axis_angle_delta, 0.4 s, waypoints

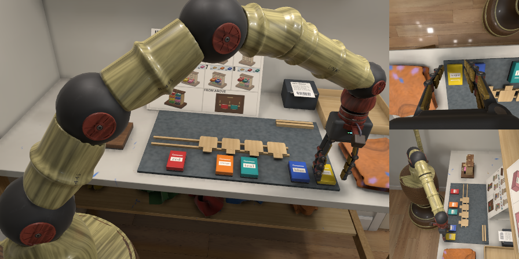R 559 -483 63, 0 0 -100, -34 94 0, 58. Base. Camera -203 -417 662, 74 34 -58, 43 -90 3

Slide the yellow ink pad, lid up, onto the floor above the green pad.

position: 0.1 0.2 -2.5; rotation: -0.31 -0.95 -0.02 0.4
base: 0.0 0.0 0.0
